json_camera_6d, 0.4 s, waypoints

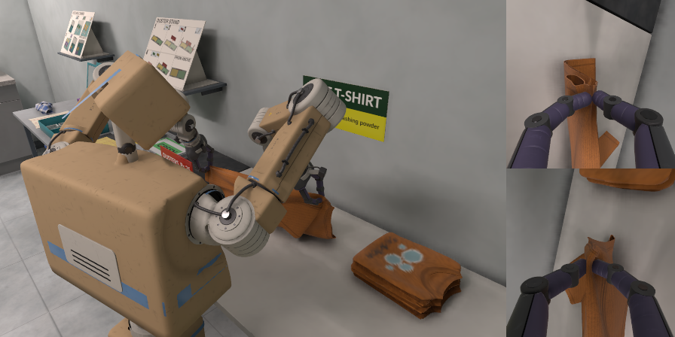R 196 84 1156, 54 61 58, -46 79 -40, 0, tips 0 -9 145, 0 8 146. L -158 -8 1382, 26 55 79, 46 -79 41, 0, tips 0 10 144, 0 -6 143. Base. Camera 1579, -5 -90 -44
{"right": {"position": [0.196, 0.084, 1.156], "rotation": [0.704, 0.045, -0.709, -0.458, 0.792, -0.404], "gripper": 0.000, "thumb": [0.000, -0.009, 0.145], "index": [0.000, 0.008, 0.146]}, "left": {"position": [-0.158, -0.008, 1.382], "rotation": [-0.850, -0.254, 0.461, 0.457, -0.792, 0.405], "gripper": 0.000, "thumb": [0.000, 0.010, 0.144], "index": [0.000, -0.006, 0.143]}, "base": [0.000, 0.000, 0.000]}

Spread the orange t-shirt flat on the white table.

{"right": {"position": [0.191, 0.095, 1.153], "rotation": [0.706, 0.040, -0.707, -0.463, 0.781, -0.418], "gripper": 0.000, "thumb": [0.000, 0.003, 0.140], "index": [0.000, -0.010, 0.137]}, "left": {"position": [-0.163, 0.003, 1.379], "rotation": [-0.850, -0.262, 0.458, 0.465, -0.782, 0.415], "gripper": 0.000, "thumb": [0.000, -0.015, 0.130], "index": [0.000, 0.024, 0.122]}, "base": [0.000, 0.000, 0.000]}
